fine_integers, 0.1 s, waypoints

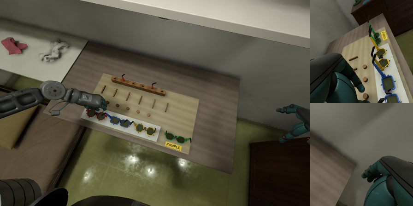R 449 -409 341, 0 0 -100, 100 0 0, 96, tips 15 -12 123, 21 106 124, 4 106 125, -13 107 122. L 330 345 192, 0 -1 -100, -33 94 -1, 8, tips 15 -30 125, 16 -64 125, 6 -44 75, -10 -40 66. Base. Head 17 69. Camera 213 17 820, 35 11 -93, 30 -96 0
44878,-40935,34117,-22208,-22216,-2,9600,1500,-1206,12306,2110,10566,12424,397,10633,12532,-1252,10669,12162,33028,34462,19202,-5225,30976,-181,846,1499,-3006,12456,1570,-6352,12523,619,-4353,7459,-1014,-3996,6623,0,0,0,3010,12008

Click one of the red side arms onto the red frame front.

44865,-40960,34122,-22209,-22217,-2,9600,1492,-1200,12307,2113,10562,12425,393,10631,12533,-1256,10666,12164,39966,35103,19176,-10803,29328,-506,859,1508,-3017,12450,1557,-6393,12526,614,-4343,7459,-1016,-3995,6634,-1,-55,2,3056,11978
